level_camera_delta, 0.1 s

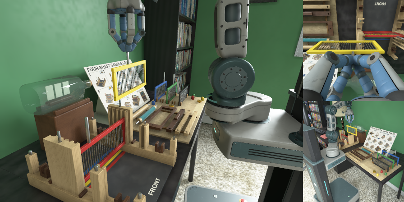R -77 20 576, 0 100 1, -93 0 -37, 0, tips 0 -10 157, 9 0 157, 0 9 158, -11 0 157. Base. Camera 388, 1 33 94, 100 -2 0

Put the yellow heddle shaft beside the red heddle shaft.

R475491449499500500499t500532476i456500457m499453451r546500455 B500500500
